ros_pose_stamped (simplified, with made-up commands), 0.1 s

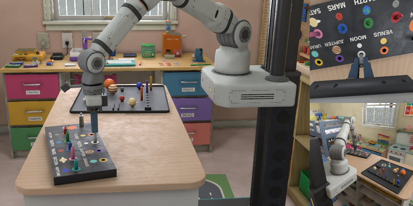R 612 345 77, 0 0 -100, 12 -99 0, 9. Base. Camera 527 1598 553, -9 -95 -30, -100 9 1
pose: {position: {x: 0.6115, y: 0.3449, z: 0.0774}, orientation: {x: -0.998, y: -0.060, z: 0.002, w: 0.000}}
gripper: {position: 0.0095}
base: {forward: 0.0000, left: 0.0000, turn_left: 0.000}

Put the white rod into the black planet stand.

pose: {position: {x: 0.6119, y: 0.3451, z: 0.0732}, orientation: {x: -0.998, y: -0.060, z: 0.002, w: 0.001}}
gripper: {position: 0.0000}
base: {forward: -0.0001, left: 0.0000, turn_left: 0.000}
